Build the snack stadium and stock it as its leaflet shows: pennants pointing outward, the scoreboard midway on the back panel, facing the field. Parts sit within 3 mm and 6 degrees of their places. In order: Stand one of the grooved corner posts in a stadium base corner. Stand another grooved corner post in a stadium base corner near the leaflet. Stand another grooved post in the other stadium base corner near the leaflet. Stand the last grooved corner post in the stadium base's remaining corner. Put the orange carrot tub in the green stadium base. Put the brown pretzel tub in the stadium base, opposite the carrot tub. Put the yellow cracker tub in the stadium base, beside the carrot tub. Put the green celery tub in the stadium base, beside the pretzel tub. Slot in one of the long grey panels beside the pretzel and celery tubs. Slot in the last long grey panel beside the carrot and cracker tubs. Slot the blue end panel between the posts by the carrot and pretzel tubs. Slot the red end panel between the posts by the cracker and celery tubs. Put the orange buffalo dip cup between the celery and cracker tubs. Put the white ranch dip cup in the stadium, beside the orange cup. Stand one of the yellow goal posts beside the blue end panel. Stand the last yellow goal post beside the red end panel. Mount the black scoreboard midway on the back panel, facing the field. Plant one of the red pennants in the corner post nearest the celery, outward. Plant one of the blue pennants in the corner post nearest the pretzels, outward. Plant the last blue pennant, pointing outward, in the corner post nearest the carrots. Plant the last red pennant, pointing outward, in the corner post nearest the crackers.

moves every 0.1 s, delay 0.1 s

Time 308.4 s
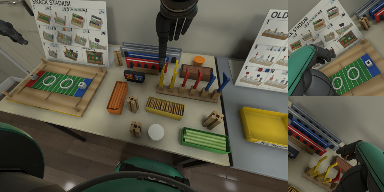C557 R517549320500600500522500598096t515488623i521606624m504606625r487607622l472604602e593511275 L409545315500600501478501402096t515512623i521394624m504394625r487393622l472396602e380555234 E513548

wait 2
Li501500500r500511501l500502501
Li502500500m501500500r500542494l502524507
Lm502500500r502564467l506554496
Li502500500r503552448l507562468
Ll504539454
hold
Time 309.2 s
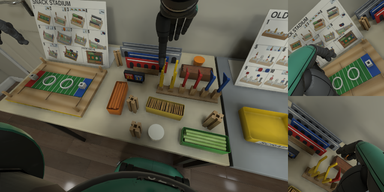C557 R517549320500600500522500598096t515488623i521606624m504606625r487607622l472604602e593511275 L408545315500600501478501402096t515512623i523395624m506394625r490460581l478458587e380555234 E513548

Ll500499484
Lr500499495l501499494
B496498499
B485491497
B471484495
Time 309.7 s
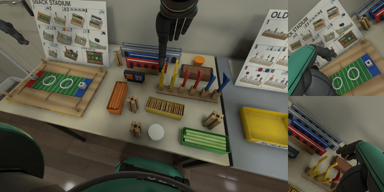C557 R517549320500600500522500598096t515488623i521606624m504606625r487607622l472604602e594511272 L409545315501600501478501402096t515512623i524395624m506394625r490460567l479461560e381554232 E513548

B463480494
B463480494
B470483495
B484491497
hold
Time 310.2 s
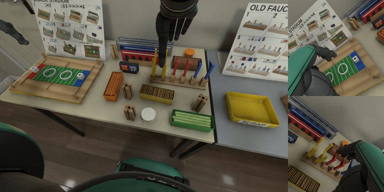C556 R517549320500600501522499598096t515488623i521606624m504606625r487607622l472604602e593511276 L408545316500600502478502402096t515512623i524395624m506394625r490460567l479461560e379555236 E513548

hold
hold
hold
hold
hold
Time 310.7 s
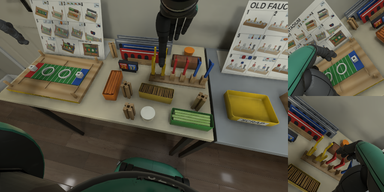C557 R517549320500600500522500598096t515488623i521606624m504606625r487607622l472604602e593511275 L408545315501600501478501402096t515512623i524395624m506394625r490460567l479461560e380555235 E513548

hold
hold
R500500500 L500500500
hold
R505499498 L503500499500502500500t500496501i500507501m500504500
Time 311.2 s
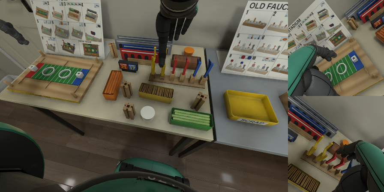C557 R517549320500600500522500598096t515488623i521606624m504606625r487607622l472604602e593511274 L408545315501600501478501402096t515512623i524395624m506394625r490460567l479461560e380555234 E513548

R515499495 L508503501500505500500t500490501i500513501m500510500
R527499492 L515507503500510500500t500489501i500514501m500512500
R540498489 L522510503500515500500t500487500i500511500m500512500
R549497486 L527511502500518500500t500488500i500511500m500512500
R553497484 L529512503500519500500t500487500i500510500m500512500
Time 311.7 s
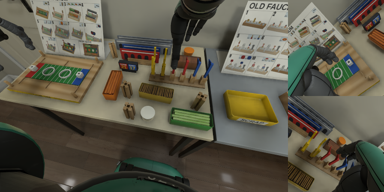C557 R529549316500600500522500598096t515488623i521606624m504606625r487607622l472604602e607513265 L415548316500600501462501407074t515498624i524411626m506408625r490460567l479461560e380555235 E513548

R553497484 L528513503500519500500t500493500i500504500m500506500
R552498485 L528513503500519499500t500495500i500503500m500505500
R552498485 L528513504500519499500t500493500i500504500m500504500r500500499l500500499
R552497485 L528513504500519499500t499500500i500501500m500501500l500501500
R552497484 L527513504500519499500t500493499i500504499m500504499
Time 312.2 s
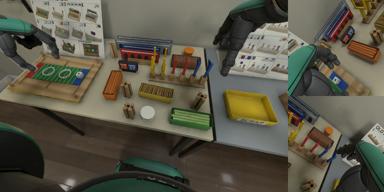C557 R556548308500600500522500598096t515488623i521606624m504606625r487607622l472604602e624520240 L430555318500600500434500425051t515486624i524421626m506419625r490460566l479460559e379552240 E513548

R552497484500499500500 L528513503500520499500t500501500i500499500m501501500e497486512
R552498484 L528513503500520500500t500501500e497483515
R553498485 L528513503500519500500e497481516
R552498485 L527512504501519499500
R552497485 L528513504500519499500
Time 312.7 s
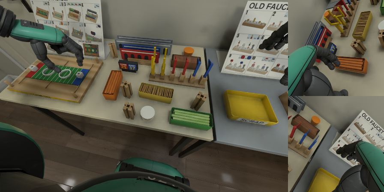C557 R580546301500600501521499598096t515488623i521606624m504606625r487607622l472604602e630525217 L443561320500600499414500450051t515486624i524420626m507420625r490460566l479461560e378545246 E513548

R552497485 L528513504500519499500
R552497485 L528513504500519500500
R552497485 L527513503500519499500
R552497485 L527513503500519499500
R547498486e494507479 L528513504500519499500
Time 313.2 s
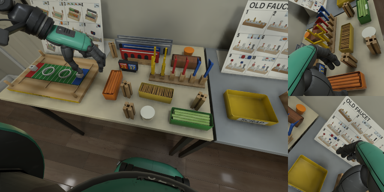C557 R610545292500600500521500598096t515488623i521606624m504606625r487607622l472604602e627529192 L458568322500600499401500485052t515487624i524420626m507420625r490460566l479461560e379529261 E513548

R537498489 L528513504501519500500
R525499493 L528513504501519499500
R512500497 L527513504500519499500
L527513504500519499500
L527513503500519500500
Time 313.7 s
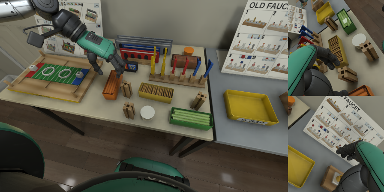C557 R624544288500600500521500598096t515488623i521606624m504606625r487607622l472604602e625531188 L473575324500600499402500519052t515487624i524420626m507420625r490460566l479461560e390515279 E513548

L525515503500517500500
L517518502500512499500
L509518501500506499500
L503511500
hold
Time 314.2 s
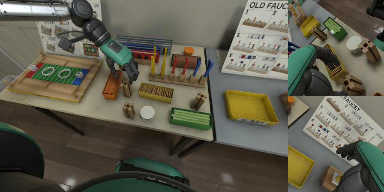C557 R623544288500600500521500598096t515488623i521606624m504606625r487607622l472604602e625531188 L482584325500600499408500540052t515487624i524420626m507420625r490460566l479461560e399513288 E513548

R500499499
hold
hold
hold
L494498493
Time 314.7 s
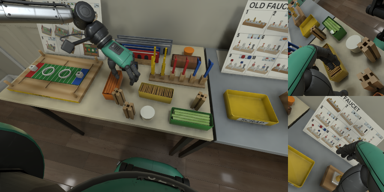C557 R624544288500600500521500598096t515488623i521606624m504606625r487607622l472604602e625531188 L482584325500600499408500540052t515487624i524420626m507420625r490460566l479461560e399513288 E513548

L487495487501500500500
L482494482501499500500
L482496480501498501500
L486505484
L491515490
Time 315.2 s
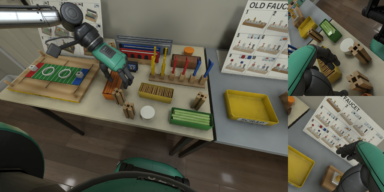C557 R624544288500600500521500598096t515488623i521606624m504606625r487607622l472604602e626531188 L475582318500600501408499538052t515487624i524420626m507420625r490460566l479461560e390516279 E513548

L496522496
L499524499
L500523499
L500520499
R500500500500499500500 L500512500
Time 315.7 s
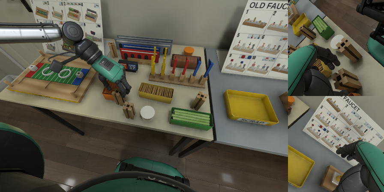C557 R624544288500600500521500598096t515488623i521606624m504606625r487607622l472604602e625531188 L473592316499600500408499538052t515487624i524420626m507420625r490460566l479461560e390518280 E513548

R500500500
L500500500
hold
Lt501493500i497506500m497505500
Lt502489501i499503501m497504502
Lt502489501i500504501
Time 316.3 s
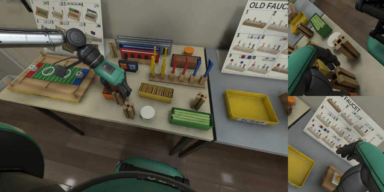C557 R624544288500600500520500598096t515488623i521606624m504606625r487607622l472604602e626531188 L473595316499600500408499538043t515481624i522424626m504423626r490460566l479461560e391519281 E513548

Lt501490500i501504501m499504501
Lm499504501
Li500504500m499504501
Li499504501m500504501
Lt500498499m500505500
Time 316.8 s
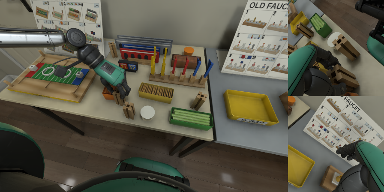C557 R624544288500600500520500598096t515488623i521606624m504606625r487607622l472604602e625531188 L473595316499600500408499538030t517473625i523428627m503428628r490460566l479461560e391519281 E513548

Lt500496499i499504500m500505500
Lt500495499i500504500m500505500
Lt500493498
Lt500491498m501505499
Lt500490498m501505499
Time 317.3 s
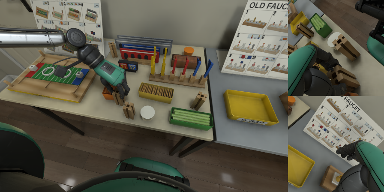C557 R624544288500600500520500598096t515488623i521606624m504606625r487607622l472604602e625531188 L474595316499600500408499538027t517472624i522429628m503431629r490460566l479461560e391519281 E513548

L500498500t500489498
L500489500
L500478500
L500469500
L498465500
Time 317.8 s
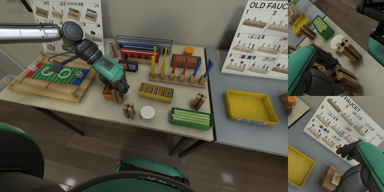C557 R624544288500600500520500598096t515488623i521606624m504606625r487607622l472604602e625531188 L473588316499600500408499538027t517471625i523428628m504430629r490460566l479461560e390518279 E513548

L491463501500499500500
L482466502500498500500
L468477504499497500500
L457488505499496500500
L450497506499495500500
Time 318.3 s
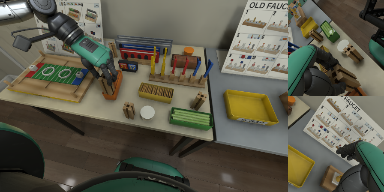C557 R624544288500600500520500598096t515488623i521606624m504606625r487607622l472604602e625531188 L464574317500600500406500535027t517471625i523428628m504430629r490460566l479461560e385519272 E513548

L447501506500495501500
L446503505500495501500
L447503506500495501500
L448502506499494501500
L451502505499495501500e497514484
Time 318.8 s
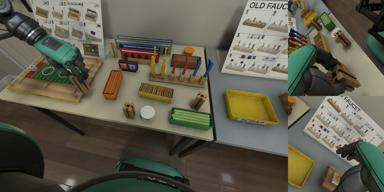C557 R624544288500600500520500598096t515488623i521606624m504606625r487607622l472604602e626531188 L435575320500600500403500525027t517471625i523428628m504430629r490460566l479461560e378537255 E513548

L459502504500496501500
L470502503500497502500
L483501502
hold
hold
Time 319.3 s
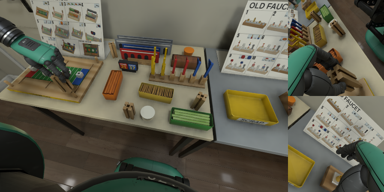C557 R624544288500600500520500598096t515488623i521606624m504606625r487607622l472604602e626531188 L422575322499600500402499521027t517471625i523428628m504430629r490460566l479461560e378540251 E513548

hold
L499504501500503498500
L497507501499505495500
L497509501499505495500
L498508500500504496500
